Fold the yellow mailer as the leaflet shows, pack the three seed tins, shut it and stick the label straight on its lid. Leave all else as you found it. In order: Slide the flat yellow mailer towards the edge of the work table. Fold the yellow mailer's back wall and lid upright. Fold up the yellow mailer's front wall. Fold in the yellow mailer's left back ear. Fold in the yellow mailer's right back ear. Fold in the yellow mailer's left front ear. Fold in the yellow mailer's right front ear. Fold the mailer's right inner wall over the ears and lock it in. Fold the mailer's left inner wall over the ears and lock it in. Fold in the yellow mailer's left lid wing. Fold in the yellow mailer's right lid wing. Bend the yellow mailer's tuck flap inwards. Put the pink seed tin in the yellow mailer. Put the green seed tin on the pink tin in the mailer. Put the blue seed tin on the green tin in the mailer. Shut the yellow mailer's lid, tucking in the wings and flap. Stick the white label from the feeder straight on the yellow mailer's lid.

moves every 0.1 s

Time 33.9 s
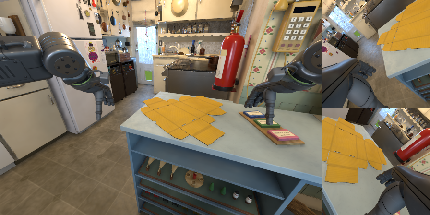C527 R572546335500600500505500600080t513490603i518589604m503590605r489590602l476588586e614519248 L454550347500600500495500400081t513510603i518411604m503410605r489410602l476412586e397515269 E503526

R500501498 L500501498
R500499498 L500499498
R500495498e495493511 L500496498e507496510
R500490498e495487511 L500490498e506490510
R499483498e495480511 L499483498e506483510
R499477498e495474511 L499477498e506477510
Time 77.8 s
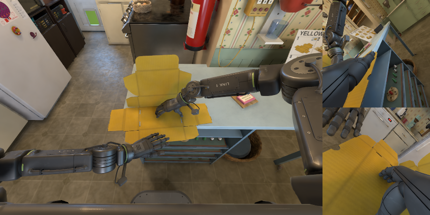C553 R511636340498600501400498500080t513478597i518599598m502601598r489600596l477597579e584549303 L491637296529595515417533456024t547413562i522381584m504371586r485379582l466397571e387586266 E500552

Rm503494503 L508494528500487500500
L508500528500488500500l500500499
L506504525500490500500l500499499
L505506522501492500500l500500499
Rm504493504 L505507517501493500500
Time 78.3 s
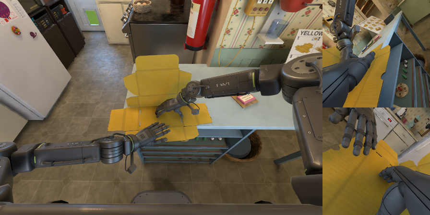C553 R511635340498600501400498500080t513478597i518599598m503601598r489600596l477597579e585549303 L493636307526595519424532444024t547413562i522381584m504371586r485379582l466396571e391589270 E500552

Rt501503501 L504508514501493500500l500501501
L504511511
Rm504492503 L502515509
L501518507
Rt501502501m504491503 L501520507
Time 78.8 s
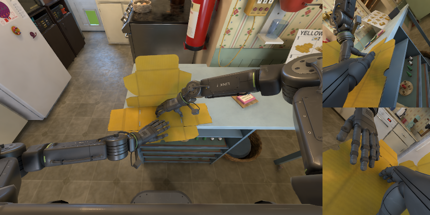C553 R511635340498600501400498500080t513479597i518599598m503601599r489600596l477597579e585549302 L494640312525594521428533439024t547413562i522381584m504371586r485379582l466397572e394593271 E500552

Rt502502501 L500519506
L501517505
Rm504491504 L500513502
L501508500
Rm504490504
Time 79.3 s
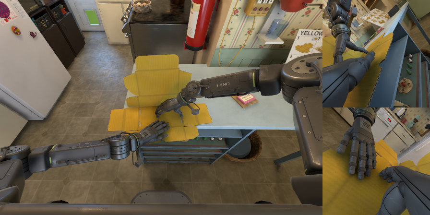C553 R511635340498600501400498500080t513479597i518599598m503601599r489600596l477597579e585549302 L494645314525594521428533439024t547413562i522381583m504371586r485379582l466397572e395595270 E500552

hold
Li501499498
hold
Rm504489504 Li501498498
Li501498497
hold
L500502498i500498497m500499499
Li500499499
Rt501503502m504488504 Li500499498m500501500
Lm500500499
Li500498497m500499499
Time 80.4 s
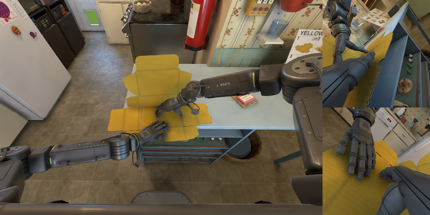C553 R511635340498600501400498500080t513479598i518599598m503601599r489600596l477597579e585549302 L494646314525594521428533439025t547413562i523380582m504371585r485379582l466397572e395595270 E500552

Rm504488503 L501502499i500499498m500501501
Rt502504501
Rm504488503 Lm500501501
Li500499498
Rt503503501m503488504 Li500499497
Li499499497
Rm503487504 Li499499497
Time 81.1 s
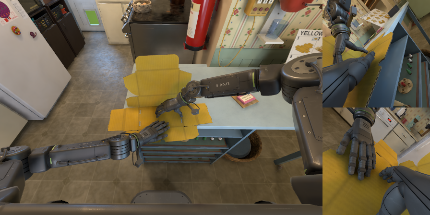C553 R511635340498600501400498500080t515480597i518599598m504600599r489600596l477597579e585549303 L494646314526594521428533440025t547413562i522380582m504371585r485379582l466397572e395596270 E500552

Rt502502501 Li499499496
Li500499496
Li500500498
Li500501501m500501501
Rm503487505 Li500501502
Rt502501501 Li500501503
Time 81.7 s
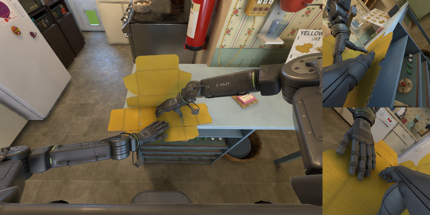C553 R511635340498600501400498500080t515480597i518599598m504600599r489600596l477597579e585549303 L494646314525594521428533439025t547413562i522380581m504371585r485379582l466397572e395596270 E500552

hold
Li500499500m500501502
Rm503487504
Rt501502501
hold
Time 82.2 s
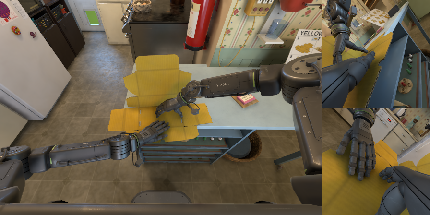C553 R511635340498600501400498500080t515479598i518599598m504600600r489600596l477597579e585549303 L494646314526594521428533439025t547413562i522379581m504371586r485379582l466397572e395596270 E500552

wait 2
Lm500501501
hold
Lm500501500
Lm500501501
Lm500500499
Lm500500499
L501502498499500501500m500500499
Lm500500498
L501495496m500500497
L501480492m500499496e498487512
Rm502487503 L499469487499503502500m500499496e494478514
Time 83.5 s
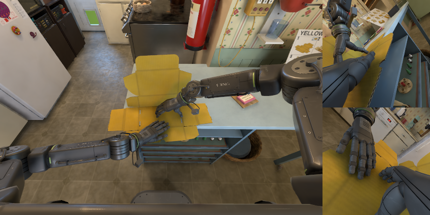C553 R511635340498600501400498500080t515479598i518599598m504600600r489600596l477597579e585549302 L494644314525594521428533439025t547413562i522379581m504372585r485379582l466397572e395595270 E500552

L495468481498508504500m500501501e490469516
L492473474496513506500m500501502e487464516
L490478465495517507500m500501503e486461514
L483476461494518508500m500501503e482455509
L470470465494518510500m500500501e475445500
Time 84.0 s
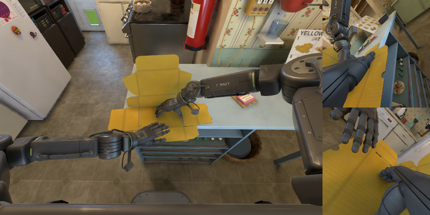C553 R511635340498600501400498500080t515479598i518599598m503600599r489600596l477597579e585549303 L491633304521597514417526450025t547413562i522379581m504371586r485379582l466397572e389583273 E500552

Rm503487504 L457466475494515510500e471438489
L448466490494512510500
L443470505494507509500
L442475519495503508500
L441479529496500507500
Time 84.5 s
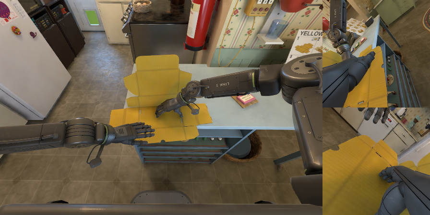C553 R511635340498600501400498500080t515479598i518599598m503600599r489600596l477597579e585549303 L471621301510599505408511462025t547413562i522379581m504371586r485379582l466397572e377561264 E500552

L439482535497499506500
L438483537497498506500
Rm503487505 L438483538497498506500
L446485533497498506500
L464490522
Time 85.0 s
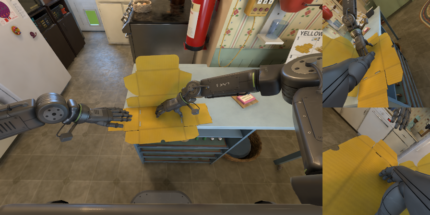C553 R511635340498600501400498500080t515479598i518599598m503600600r489600596l477597579e585549303 L448615315502600501408502460025t547413562i522379581m504371586r485379582l466397572e373555253 E500552

L481494512
L493498504
hold
hold
Rm503487504
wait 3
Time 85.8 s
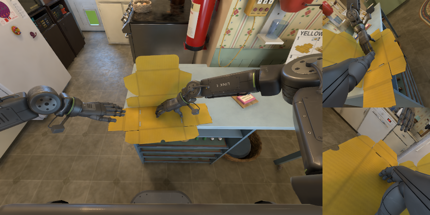C553 R511635340498600501400498500080t514479598i518599598m503600600r489600596l477597579e585549302 L443613318500600500409500459025t547413562i522379581m504371586r485379582l466397572e373554252 E500552

L501500499
Rt501501501
Rm502487503
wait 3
Rt501502501 Lt502501501i500499499
Rt500503501 Lt518515506i499502501m500502501r500500501
Rm503488504 Lt525542521i498505505m500507504r501502502l501499499
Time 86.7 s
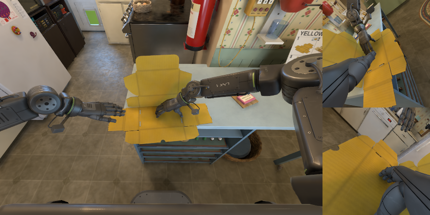C553 R511635340498600501400498500080t514479598i518599598m503599599r489600596l477597579e585549303 L443613318500600500409500459028t552416564i522379581m504372586r485379582l466397572e373554252 E500552

Lt510570531i497507506m500510504r503506505l504499499
Rt500502501 L501501499t474586528i497508506m500514502r504507504l506498498
Lt446578509i498506504m500508500r503507503l506499499
Lt452550495m500504500l504499499
Lt472524490m500502500
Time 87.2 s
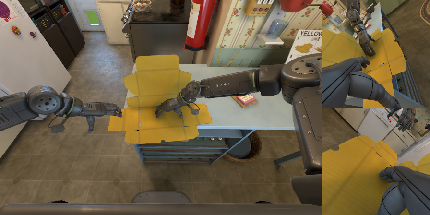C553 R511635340498600501400498500080t514479598i518599598m503600599r489600596l477597579e585549303 L443613318500600500409500459081t524522595i518389589m504387590r489388588l473395570e373554252 E500552

hold
Lt497503496
Lt498501498
Lt506495504i500499499m500499500
Lt535472509i501496497m500496500r500499500
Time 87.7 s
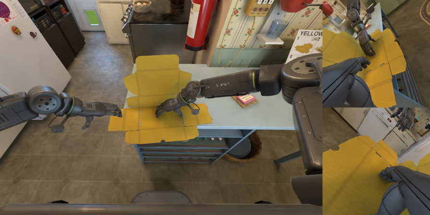C553 R511635340498600501400498500080t514479598i518599598m503600599r489600596l477597579e585549303 L443613318500600500409500459081t514530590i518389589m504389591r489389588l474395570e373554252 E500552

Lt554443500i503493495m500491500r499498500l498500500
Lt546419482i504492494m500484495r497493497l495501501
Lt509414467i503494495r496493496l493502502
Lt480435471
Rt500502500 Lt475465484r499498498
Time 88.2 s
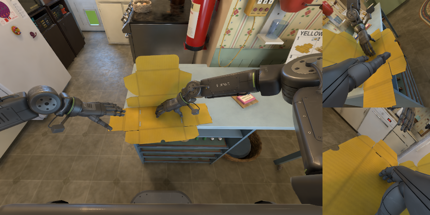C553 R511635340498600501400498500080t514479598i518599598m503600599r489600596l477597579e585549303 L443613318500600500409500459038t564426568i522379582m504372586r485381584l468397571e373554252 E500552

Lt484487495r500498498
L502501498t492496500
R502501502499496497500t502501501 L513508487502500497500
R499495508500492497500t503500501 L528518473503499494500t498499500
R498493514500491498500 L541526461505499491500t501500500
